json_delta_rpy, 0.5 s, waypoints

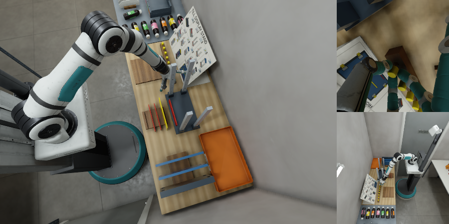R 637 270 49, 42 7 -91, -16 99 0, 15, tips 0 -15 147, 113 -37 129, 10 13 147, -9 12 147, -112 -36 130. Base. Camera 423 -254 1026, 11 29 -95, 96 -27 3

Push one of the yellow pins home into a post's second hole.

{"arm": {"position": {"x": 0.0, "y": 0.7, "z": 14.0}, "grip": 0.00, "thumb": {"thumb_x": 0.0, "thumb_y": 26.9, "thumb_z": -18.3}, "index": {"index_x": -6.0, "index_y": 2.0, "index_z": 5.0}, "middle": {"middle_x": -13.9, "middle_y": -19.3, "middle_z": -15.2}, "ring": {"ring_x": 15.0, "ring_y": -20.5, "ring_z": -16.0}, "little": {"little_x": 5.2, "little_y": 1.1, "little_z": 4.2}}}
